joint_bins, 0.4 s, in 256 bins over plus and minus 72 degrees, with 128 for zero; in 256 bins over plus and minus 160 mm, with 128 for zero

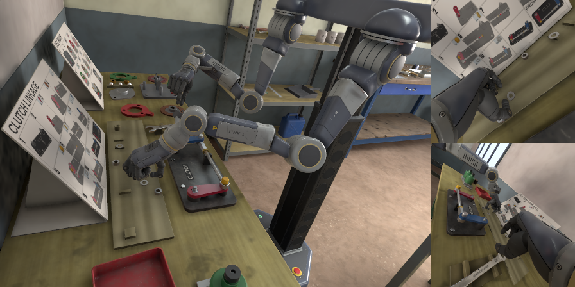R joints -14 22 55 98 50 -107 -75, 470 -204 129, 27 38 -88, 52 71 47, 14, tips 15 26 124, 16 67 125, 7 44 74, -10 40 66, -21 39 59. L joints 10 40 -39 62 12 -56 19, 647 91 23, 5 -1 -100, -99 15 -5, 18, tips 17 -23 106, 17 -70 108, 6 -43 74, -10 -40 66, -21 -39 60. Torso joints 659. Base. Camera 741 694 527, -38 -77 -51, -92 36 15

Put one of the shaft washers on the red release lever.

128 128 128 128 128 128 128 38 128 128 128 128 128 128 128 128 128 128 128 128 128 128 128 127 127 128 126 127 130 128 49 128 128 128 128 128 128 128 128 128 128 128 128 128 128 128 128 128 128 128
